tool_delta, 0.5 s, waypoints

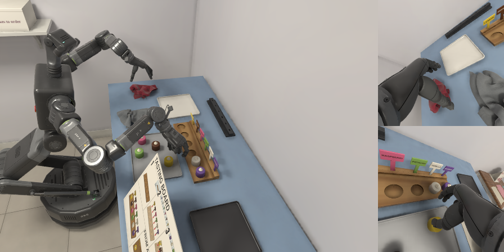R 5 865 808, 1 100 0, 91 -1 -42, 57, tips 15 11 124, 24 83 126, 6 83 126, -10 41 66, -21 39 60. L -229 748 1265, 0 100 0, -92 0 -40, 96, tips 15 12 123, 21 -106 124, 4 -106 125, -13 -107 122, -28 -104 102. Base. Camera 1770, 5 66 75, 100 -7 0

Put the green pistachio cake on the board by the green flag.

R445314501501501485501i500500500m500500500l500500500 L500500500 B500500500
